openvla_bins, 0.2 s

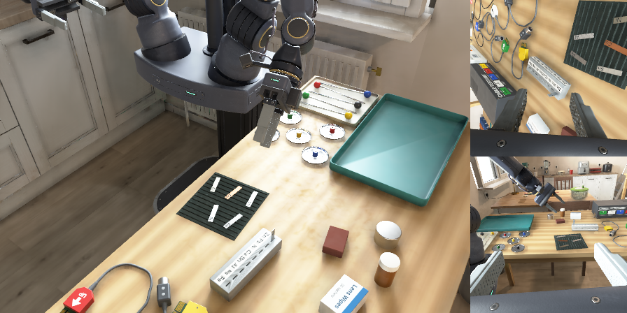R -381 -348 1041, 82 47 -32, -55 51 -66, 110. L 56 -35 838, -32 95 -5, 27 14 95, 52. Camera 689, -2 -77 -64

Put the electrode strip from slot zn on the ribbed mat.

128 128 128 128 128 128 255 121 148 122 127 149 106 106
